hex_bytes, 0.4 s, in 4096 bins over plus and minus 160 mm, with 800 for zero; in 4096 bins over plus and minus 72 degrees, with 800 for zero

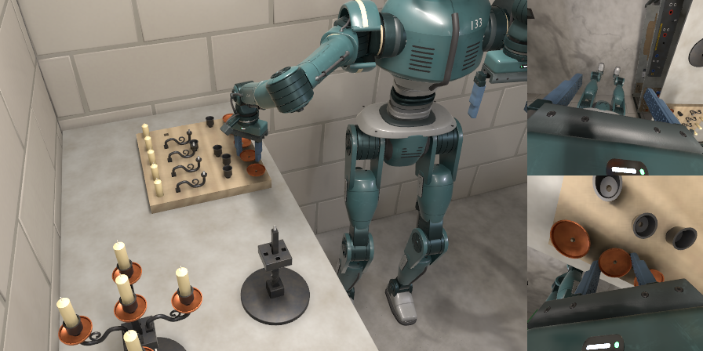R -60 867 1171, 0 100 0, -88 0 47, 54. L 477 523 849, 0 100 0, -99 0 -10, 110. Base. Camera 1780, -1 63 78, 100 2 0

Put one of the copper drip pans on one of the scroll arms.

8007FF799800800800995800800800800800800000800800800
